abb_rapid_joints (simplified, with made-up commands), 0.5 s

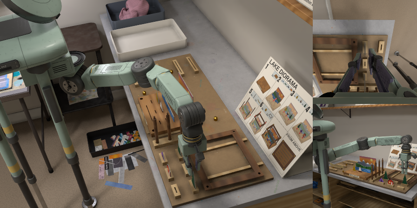R joints 39 106 94 54 75 97 5, 489 -603 137, 0 0 -100, -99 14 0, 20. Torso joints 618. Base. Camera 117 -1370 1126, 25 73 -63, 92 -39 -9
MoveAbsJ [39.0,106.0,93.8,53.6,75.0,96.6,5.1], v10, fine, tool0;
g_MoveTo 20.0;
Set_torso [617.9];
Set_base [0.0,0.0,0.0];

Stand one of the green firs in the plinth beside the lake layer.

MoveAbsJ [37.9,104.2,94.5,56.5,75.9,94.1,3.8], v50, fine, tool0;
Set_base [-0.1,-0.1,0.0];
